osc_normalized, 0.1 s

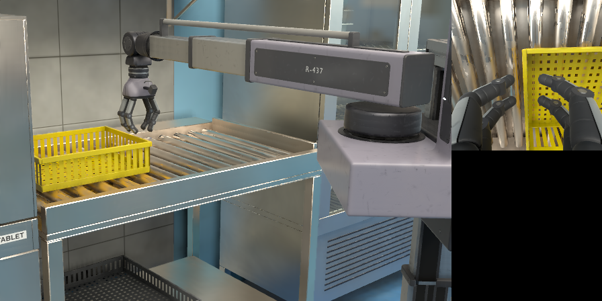R 603 -649 191, 0 0 -100, 76 65 0, 33, tips 18 -25 147, 18 25 146, -18 25 146, -18 -25 147. Camera 346 1144 573, 0 -97 -24, -100 0 2

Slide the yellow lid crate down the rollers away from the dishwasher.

[0.000, 0.000, -0.072, 0.000, 0.000, 0.000, 0.47, 0.000, 0.000, 0.000, 0.000, 0.000, 0.000, 0.000, 0.000, 0.000, 0.000, 0.000, 0.000]
